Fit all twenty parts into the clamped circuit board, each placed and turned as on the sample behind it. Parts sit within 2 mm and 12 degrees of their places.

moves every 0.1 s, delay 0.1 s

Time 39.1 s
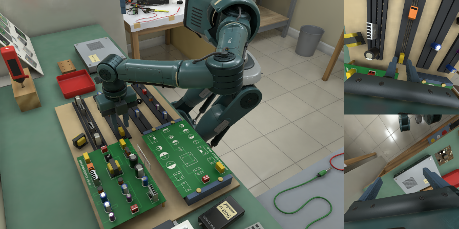C541 R448611565501600500512500401110e483567630 L458651410500600499588500547025e528585388

L500513500
L500507500
L500504500
hold
hold
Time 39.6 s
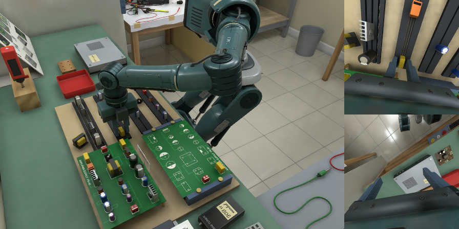C541 R448611565501600500512500401110e483567630 L458656410500600499588500547025e528586388

L500499500500500500475
hold
hold
hold
hold
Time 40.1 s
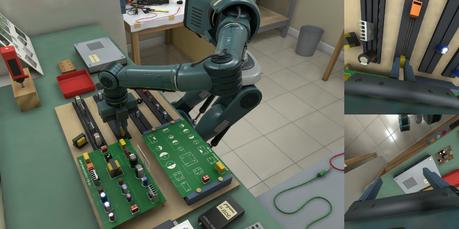C541 R448611565501600500512500401110e483567630 L458656410500600499588500547011e528586388

hold
L500494500
L500487500
L501479499
L504474496
L512466487
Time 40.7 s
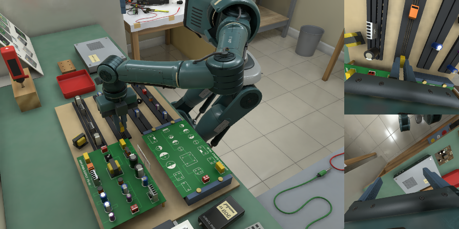C541 R448611565501600500512500401110e483567630 L458649409500600499588500547011e529585387

L521461476
L533461463
L540467455
L544480451
L544493451
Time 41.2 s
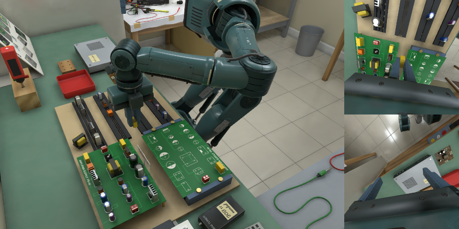C541 R448611565501600500512500401110e483567630 L474630392499600500588500547011e545585385

L544504450
L544512450
L545523450e535513508
L543531453e530513508
L536533460e523509507
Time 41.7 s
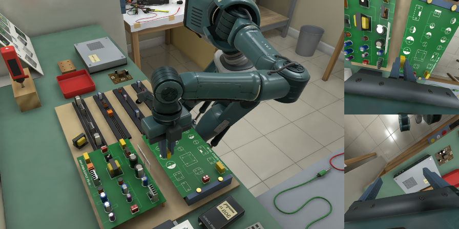C541 R448611565501600500512500401110e483567630 L498637366500600501588499547011e566591387

L528529469e515505505
L516517482
L506506493
L501501498
hold
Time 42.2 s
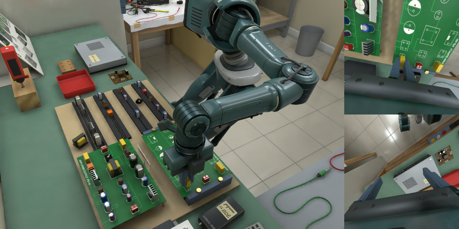C541 R448611565501600500512500401110e483567630 L508647355500600500588500547011e574594389

L500501500
hold
hold
hold
L500502500
L501505499
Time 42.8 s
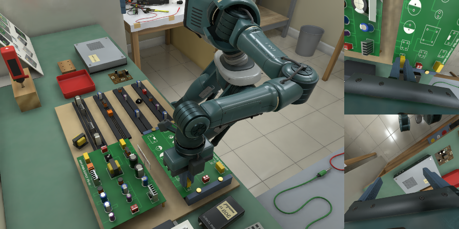C541 R448611565501600500512500401110e483567630 L508647355500600500588500547011e574594389

L500506500
L499505500
L499504501
L500504500
L500503500
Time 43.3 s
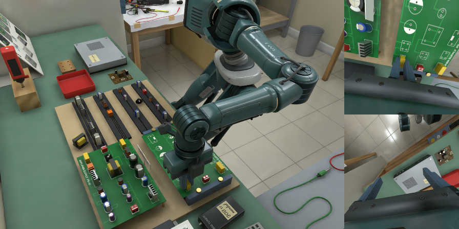C541 R448611565501600500512500401110e483567630 L508650355501600500588500547011e574594389

hold
hold
L500501500
L500501500500500500510
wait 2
L500501500
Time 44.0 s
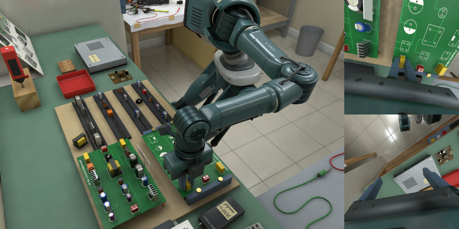C541 R448611565501600500512500401110e483567630 L508650355500600500588500547019e574593389

L500499500
L500489500
L500480502500500500511
L497480508500499500500
L493485518500497500500
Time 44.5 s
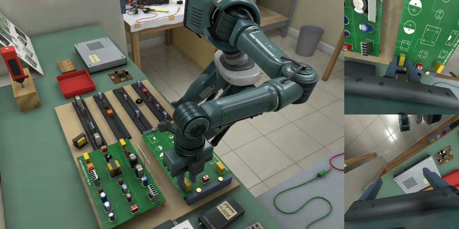C541 R448611565501600500512500401110e483567630 L508646355500600500588500547029e574593389

L486492533500494500500
L482497546500492500500e496501499
L479500554500491500500e493502498
L477500558501490500500e488499496
L477500559501490500500
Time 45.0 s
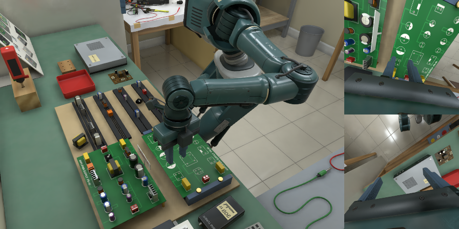C541 R448611565501600500512500401110e483567630 L501642371500600499584500555032e573593389

L477500559501490500500
L477501558501490500500
L477500559501490500500
L477500559500490500500
L477500559500490500500
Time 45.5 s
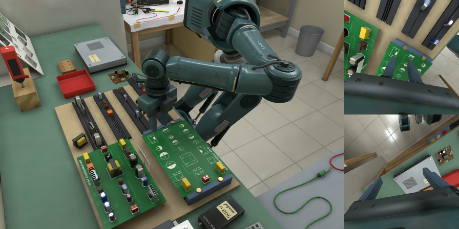C541 R448611565501600500512500401110e483567630 L488642405501600500571500570032e559589386

L477500558501489501500e448486501
L477500559501489500500e444484505
L477501558500490500500e440485510
L478501555500490500500e442487515
L482506546501492500500e452492516
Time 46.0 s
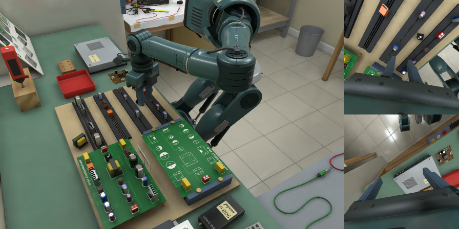C541 R448611565501600500512500401110e483567630 L475642436500600499557501582032e530582387

L487510533501494501500e465496515
L492508518501496501500
L497502507
L499500502
L500501500500500500500
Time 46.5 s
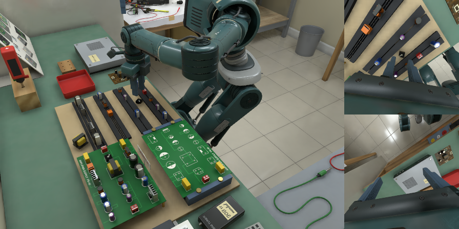C541 R448611565501600500512500401110e483567630 L469645452500600499549501587032e514579393

L500501500
hold
hold
L500506499
L499513499500499500500
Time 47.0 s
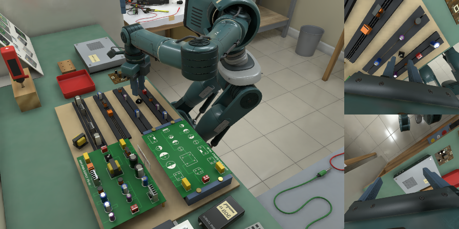C541 R448611565501600500512500401110e483567630 L469646452500600499549501587032e514579393

L499518499
L499519500500499501500
L500517500
L500513500
L500508500
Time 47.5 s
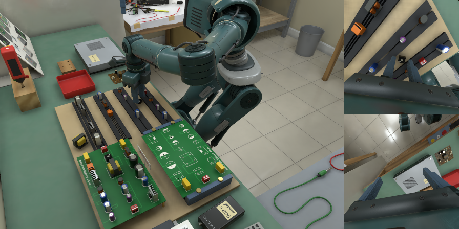C541 R448611565501600500512500401110e483567630 L469655451499600499547501588032e513583394

hold
L500501500
L500500500500500500468
hold
L500500500
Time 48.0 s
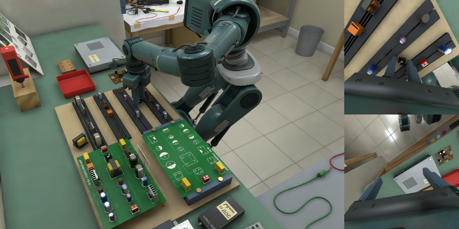C541 R448611565501600500512500401110e483567630 L469656451499600499547501588023e513583394

hold
hold
hold
L500494500
L501487499
L504479492500501500500
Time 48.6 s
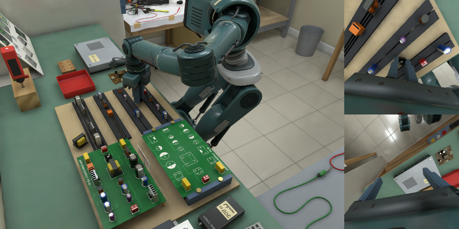C541 R448611565501600500512500401110e483567630 L469654451499600499547501588018e513583394

L509475483500503499500
L518476468500507499500
L526480455500509500500
L531489446500511500500
L532497443499512500500
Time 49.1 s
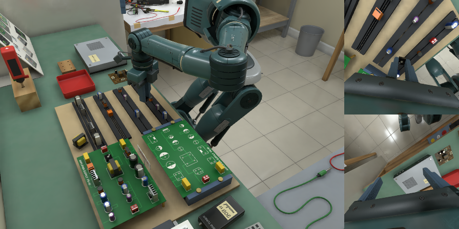C541 R448611565501600500512500401110e483567630 L478643436499600500556500583018e530582387

L532500442499512500500
L532500442500511499500
L532500441500511499500e558516509
L532500441499512500500e551519513
L532500441499512500500e543517514
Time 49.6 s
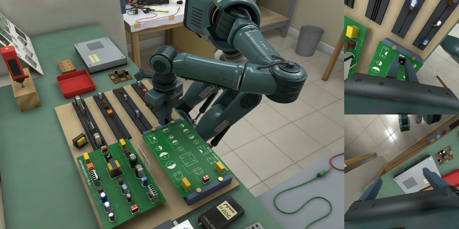C541 R448611565501600500512500401110e483567630 L495643405500600501573500569018e565591387

L532501442499512499500
L532501442499512499500
L531501443499512500500e522506511
L527506451499510500500e514506508
L520511462499508500500
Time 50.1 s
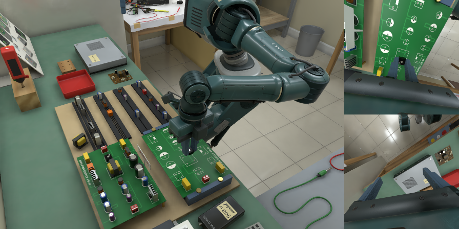C541 R448611565501600500512500401110e483567630 L511643378500600501585500553018e583597393

L511510478
L504505490499502499500
hold
L500501500500500500500
hold
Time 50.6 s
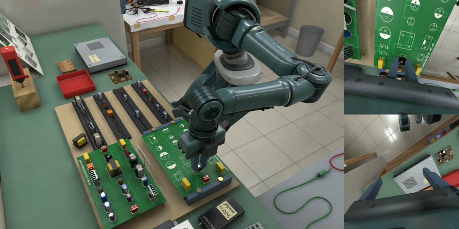C541 R448611565501600500512500401110e483567630 L517647367501600500588499547018e585597395

hold
hold
L499503500
L500506500
L500506499
L499504499
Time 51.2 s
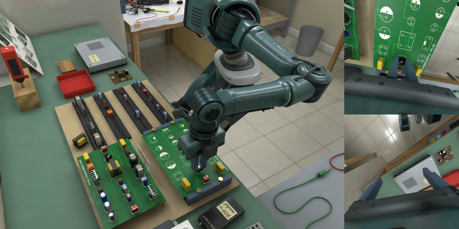C541 R448611565501600500512500401110e483567630 L517648367500600500588500547018e586597395

L499503500
L499503500
hold
hold
hold
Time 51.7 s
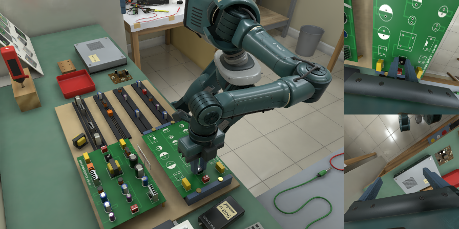C541 R448611565501600500512500401110e483567630 L517650367501600500588499547018e585597395

L500501500
L500502500500500500510
hold
L500501500
hold
L500499500
L500490500
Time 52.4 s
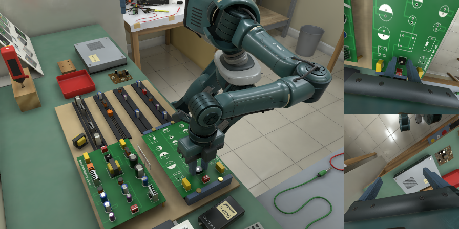C541 R448611565501600500512500401110e483567630 L517650367501600500588499547028e585597395

L499482501
L492484507
L483492516e490502495
L470498528
L460499537
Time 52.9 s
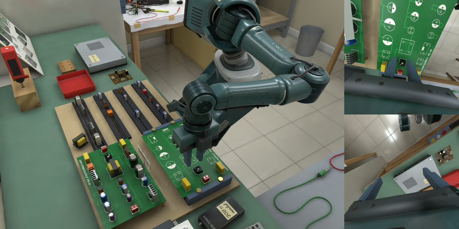C541 R448611565501600500512500401110e483567630 L512645371501600500588499547028e583597393

L455500543
L453500545
L452500546
L452500546
L452500546
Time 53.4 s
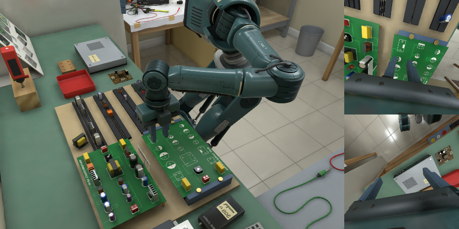C541 R448611565501600500512500401110e483566630 L487644394501600500588499547028e563590386

L452500545
L451500545e441483504
L452500545e438485510
L452499545500500501500e440487515
L454500544e442492520
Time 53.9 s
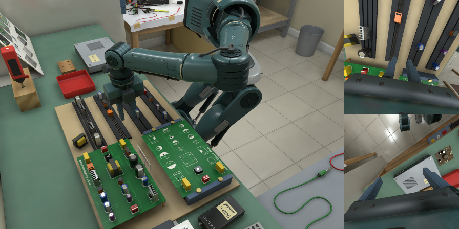C541 R448611565501600500512500401110e483567630 L463644416501600499588500547028e531582387

L460501537e453494520
L470503528e463496519
L483503516
L492501507
L498501501
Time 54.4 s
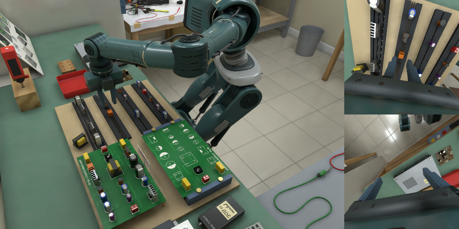C541 R448611565501600500512500401110e483567630 L445645434500600500588500547028e509579397

hold
hold
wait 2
L500506499
L500513499
L500518499500499500500
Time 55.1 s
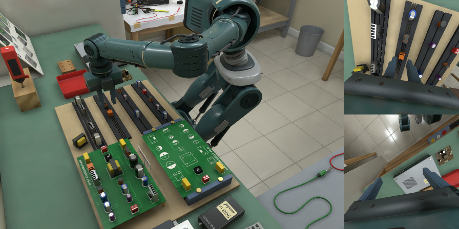C541 R448611565501600500512500401110e483567630 L445646434500600500588500547028e508579397

L500519500
L500516500
L500513500
L500508500
hold
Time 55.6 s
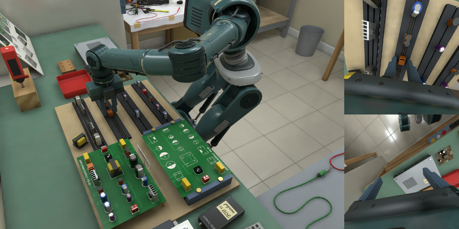C541 R448611565501600500512500401110e483567630 L445654434500600500588500548028e507583397

L500501500
L500500500500500500472
hold
hold
hold
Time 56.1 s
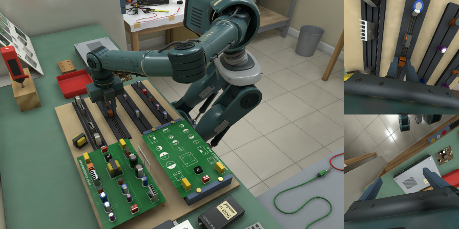C541 R448611565501600500512500401110e483567630 L445656434500600500588500548016e507583397

hold
hold
L500494500
L501487499
L506480496
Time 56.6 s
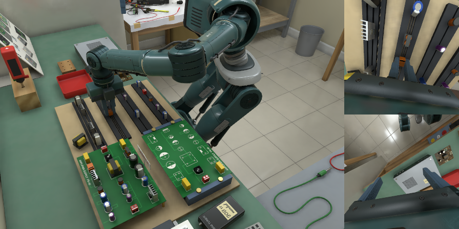C541 R448611565501600500512500401110e483567630 L445654434500600500588500548014e507583397

L514477491
L526477482
L538481473
L546489468
L549496466
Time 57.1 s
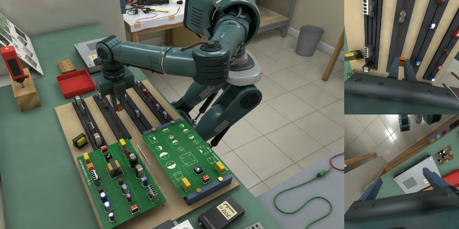C541 R448611565501600500512500401110e483567630 L458643425499600500588501548014e520581390

L550500465
L551500464
L551500464
L550500464
L549500465
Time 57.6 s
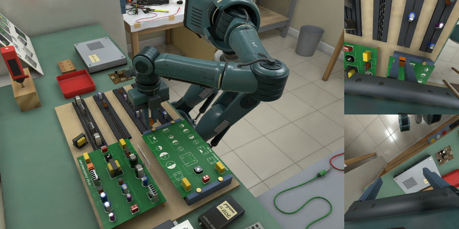C541 R448611565501600500512500401110e483567630 L485643406500600500588500548014e553588385

L550500465e557519515
L551500465e554522520
L550501465
L549501465
L547502466499501499500
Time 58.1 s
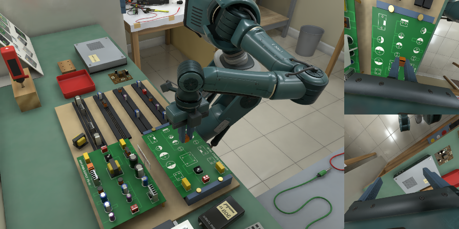C541 R448611565501600500512500401110e483566630 L511643387500600501588500548014e583598393

L539507472e526507519
L529512479e519507515
L515509488
L506504496
L501501499
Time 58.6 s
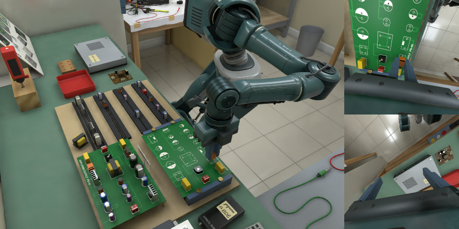C541 R448611565501600500512500401110e483567630 L527647376500600500588500547014e596601403

L500501500
hold
hold
hold
L500503500
L500506500500499500500
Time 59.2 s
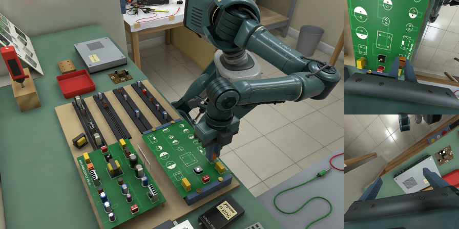C541 R448611565501600500512500401110e483567630 L527647376500600500588500547014e596601403

L500506500
L501504500
L501503500
L500503500
hold
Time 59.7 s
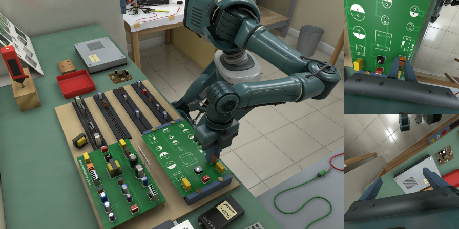C541 R448611565501600500512500401110e483567630 L527650376500600500588500548014e597601403

hold
hold
L500501500
L500502500500500500511
hold
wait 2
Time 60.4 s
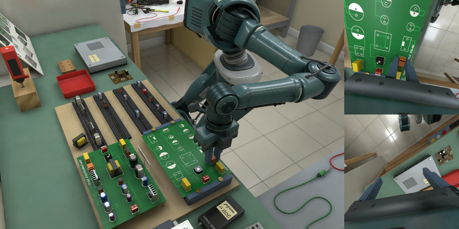C541 R448611565501600500512500401110e483567630 L527651376500600500588500548024e597601403

L500499500
L500490500
L499481501
L492484507e494500495
L482492515e488501491
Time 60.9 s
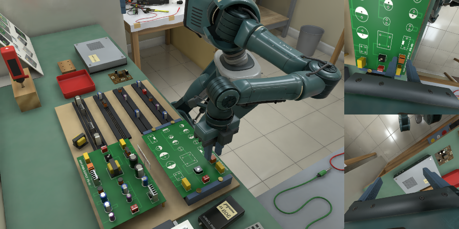C541 R448611565501600500512500401110e483567630 L527646377500600500588500548025e597600403

L467497525e479497484
L456499534e470492478
L450500539e461490475
L448500541
L448499542
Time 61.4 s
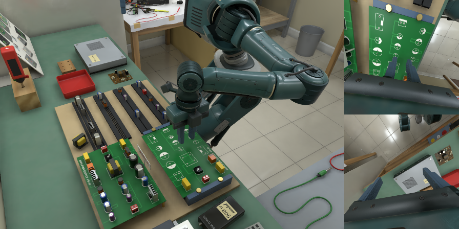C541 R448611565501600500512500401110e483566630 L506644392501600499588500548025e583598394

L448500542
L447500541501500501500
L448501541
L448500541
L447500541
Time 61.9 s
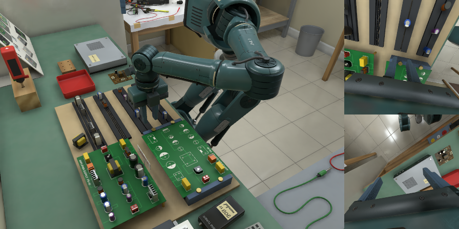C541 R448611565501600500512500401110e483566630 L479644415500600499588500547025e550586385

L447500541
L446500541500501501500e434485520
L447500541e439487525
L448499539e443490530
L456501533
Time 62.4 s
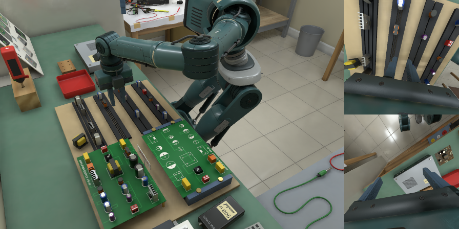C541 R448611565501600500512500401110e483567630 L450644437500600499588500547025e514578393

L466502525
L480502514
L491501506
L498501501
hold
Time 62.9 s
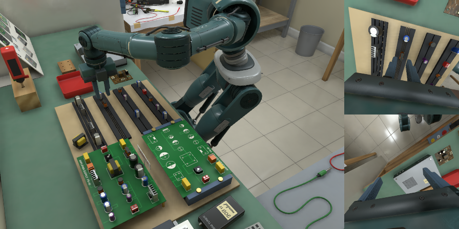C541 R448611565501600500512500401110e483567630 L438645446500600499588501547025e498577404

hold
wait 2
L500506500
L500512500
L500517500
L500518500
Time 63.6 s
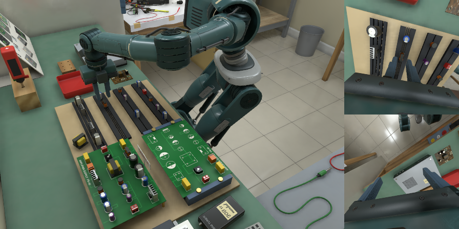C541 R448611565501600500512500401110e483567630 L438648446500600499588501547025e498579404

L500516500
L500512500
L499507500
hold
L500501500
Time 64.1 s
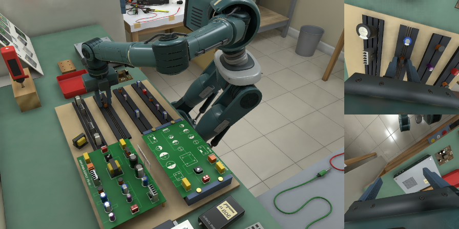C541 R448611565501600500512500401110e483567630 L438655446499600499588501547025e497582404

L500500500501500500475
hold
hold
L500500500
hold
